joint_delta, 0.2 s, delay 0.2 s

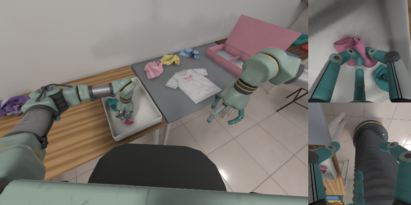R joints 90 62 -87 124 -113 106 26, 377 -259 1000, -10 14 -98, -99 -6 10, 89, tips 0 -53 147, 46 26 146, -46 26 147. L joints 68 33 -89 97 -147 116 150, 455 195 821, -12 19 -98, -53 82 22, 5, tips 0 19 147, 5 -2 145, -5 -3 146. Torso joints 398. Base. Head 3 52. Camera 101 3 1426, 62 3 -79, 5 -100 0

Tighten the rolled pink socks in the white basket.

R500500500500500500500501t500500500i500501500m500501500 L511504467520494532498495t500487494i487507492m514508491 B500500500
